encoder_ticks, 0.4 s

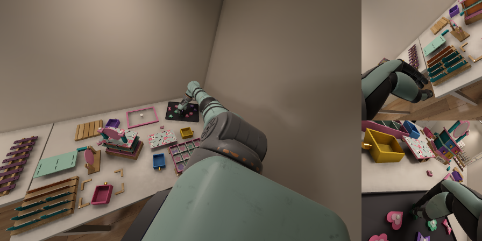R joints 23 56 10 29 119 -113 -79, 348 -603 25, 0 0 -100, 40 92 0, 0, tips 13 32 105, 14 46 105, 5 37 56. L joints 20 15 8 128 80 -136 44, 423 238 195, 0 0 -100, -93 38 0, 14, tips 13 -26 105, 17 -52 106, 3 -52 106. Torso joints 310. Base. Head -59 46. Camera 66 -70 637, 31 -59 -75, -85 -52 5
2312,2685,2166,2382,3398,761,1151,0,13,32,105,14,46,105,5,37,56,2271,2219,2143,3505,2956,498,2553,14,13,-26,105,17,-52,106,3,-52,106,310,0,0,2048,1380,2576

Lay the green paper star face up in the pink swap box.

2259,2707,2184,2497,3451,725,1247,0,13,37,103,14,42,104,5,37,55,2271,2219,2144,3505,2956,498,2553,14,13,-26,105,17,-53,106,3,-52,106,310,0,0,2048,1381,2576
